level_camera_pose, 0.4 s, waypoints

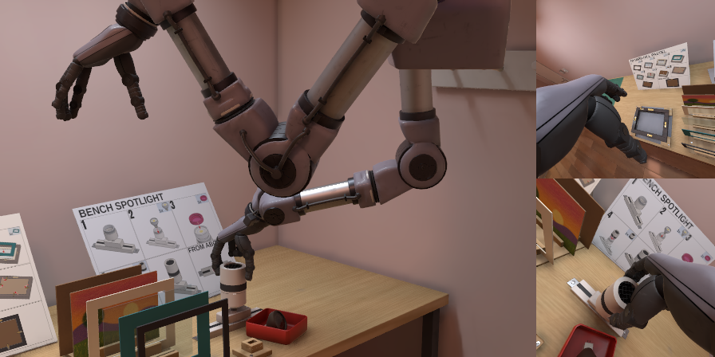R -79 501 1520, 1 100 0, -83 1 56, 63, tips 15 8 125, 24 86 125, 5 86 125, -11 40 66, -27 37 60. L -255 99 1099, 0 100 0, 99 0 -13, 96, tips 15 12 123, 26 -105 124, 5 -106 125, -16 -106 122, -40 -102 103. Base. Camera 632, 0 19 98, 100 1 0
R480625630501600500417501556063t500500500i500500500m500500500r500500500l500500500 L436525525500600500599500487096t500500500i500500500m500500500r500500500l500500500 B500500500

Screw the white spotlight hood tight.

R480625630500600500403500476063t500499500
